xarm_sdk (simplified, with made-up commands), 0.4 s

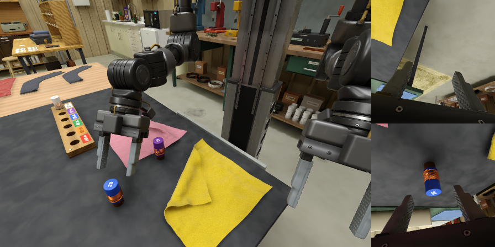R 553 -58 896, 55 23 -80, -39 92 0, 66. L 432 298 946, 49 5 -87, -11 99 0, 66. Base. Camera 650 229 1189, -63 -53 -57, -63 78 -2
right.set_servo_cartesian([553.2, -58.3, 896.2, 180.0, 36.8, -157.3])
right.set_gripper_position(508)
left.set_servo_cartesian([431.6, 298.4, 946.0, -179.9, 29.8, -173.6])
left.set_gripper_position(508)
base.move(0.0, 0.0, 0.0)

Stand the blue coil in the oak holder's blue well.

right.set_servo_cartesian([579.4, -47.3, 854.2, 180.0, 36.8, -157.3])
right.set_gripper_position(382)
left.set_servo_cartesian([432.2, 298.4, 945.8, -180.0, 29.8, -173.6])
